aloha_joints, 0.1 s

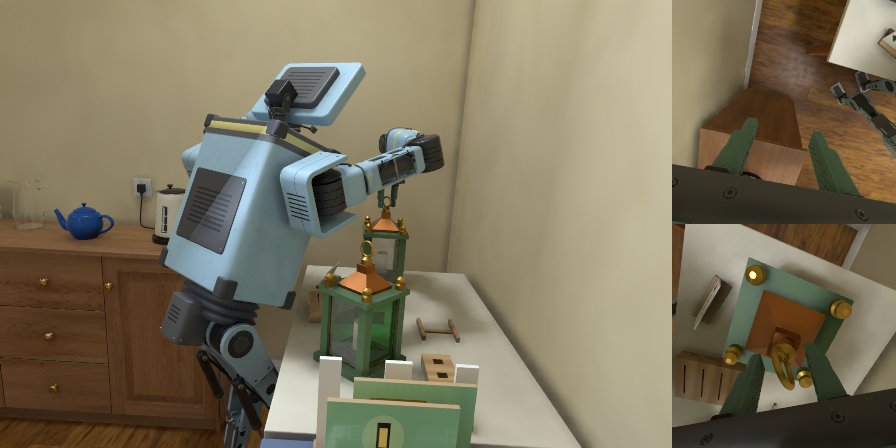R joints 129 16 -100 81 107 -88 -15, 530 -56 292, 0 0 -100, 98 -22 0, 43. L joints 135 62 -89 93 -77 111 -11, 469 401 389, 0 0 -100, -70 -72 0, 55. Torso joints 450. Base. Camera -795 -1133 622, 69 69 -24, 71 -70 5
[2.356, 1.085, -1.550, 1.622, -1.347, 1.944, -0.189, 0.50, 2.250, 0.282, -1.740, 1.407, 1.872, -1.540, -0.257, 0.39, 0.450, 0.000, 0.000, 0.000]

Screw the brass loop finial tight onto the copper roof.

[2.359, 1.085, -1.548, 1.622, -1.346, 1.947, -0.189, 0.50, 2.263, 0.285, -1.751, 1.413, 1.882, -1.529, 0.017, 0.09, 0.449, 0.000, 0.000, 0.000]
